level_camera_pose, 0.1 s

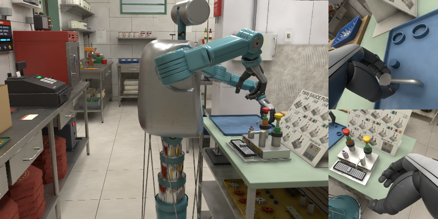R 302 194 1094, -35 83 43, 93 33 14, 40, tips 15 19 125, 21 74 125, 4 74 125. L 636 493 1775, 0 100 0, -67 0 74, 21, tips 15 -29 124, 24 -65 125, 6 -66 125. Base. Camera 529, 0 23 97, 100 0 0
R576549524465583543593533514040t500500500i500500500m500500500 L659623694500600500433500574021t500500500i500500500m500500500 B500500500

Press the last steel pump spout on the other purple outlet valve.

R576549523465583543593533514040i500499500m500500499 L659619694500600500433500574007t503472489i498514495m500514495
